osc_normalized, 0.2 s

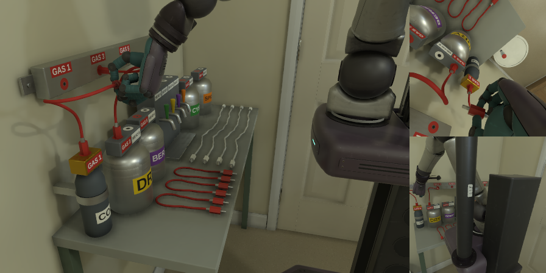R 568 240 349, 95 18 -26, -28 12 -95, 3, tips 17 34 106, 19 58 108, 7 45 63, -10 43 56, -22 41 51. Base. Camera 239 761 508, 23 -88 -41, -97 -26 0

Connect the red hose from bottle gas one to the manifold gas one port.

[0.016, -0.004, -0.009, -0.039, -0.029, 0.219, 1.00, 0.000, 0.000, 0.000, 0.000, 0.000, 0.000, 0.000, 0.000, 0.000, 0.000, 0.000, 0.000, 0.000, 0.000, 0.000, 0.000, 0.000, 0.000]
